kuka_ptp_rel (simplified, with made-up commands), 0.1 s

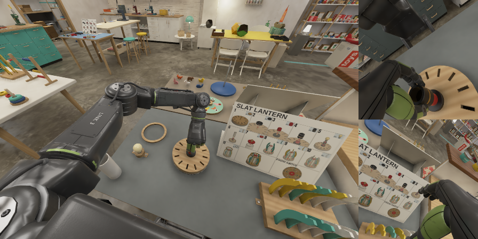R joints -6 102 46 129 92 -93 58, 350 -341 1196, 1 0 -100, 97 -25 1, 96, tips 15 -12 123, 21 106 124, 4 106 125, -13 107 122, -28 104 102. L joints 87 17 -103 76 124 -91 -117, 409 58 910, 1 -2 -100, 99 13 1, 29, tips 13 -23 124, 25 -66 125, 7 -68 125, -10 -43 56, -22 -42 51. Torso joints 438. Base. Head 17 46. Camera 98 23 1408, 67 21 -72, 30 -96 0

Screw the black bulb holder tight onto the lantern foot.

R: PTP_REL {A1 -0.37, A2 -1.17, A3 -0.59, A4 1.29, A5 -1.26, A6 0.22, A7 0.50}
L: PTP_REL {A1 -0.25, A2 -2.45, A3 -1.53, A4 -0.71, A5 -3.10, A6 -2.35, A7 -7.86}
L: GRIP(14.3)
SET_torso({t1 9.1})
